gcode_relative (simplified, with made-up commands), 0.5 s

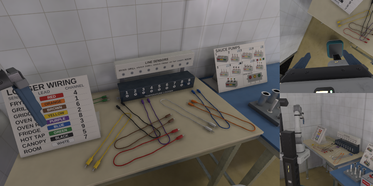R 462 209 408, 0 0 -100, 0 -100 0, 110. Base. Camera 226 173 568, 52 -62 -58, -79 -61 -5

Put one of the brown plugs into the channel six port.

G91 G1 X-0.2 Y0.1 Z-0.5
M100 (base) 91.6 -1.5 -11.8
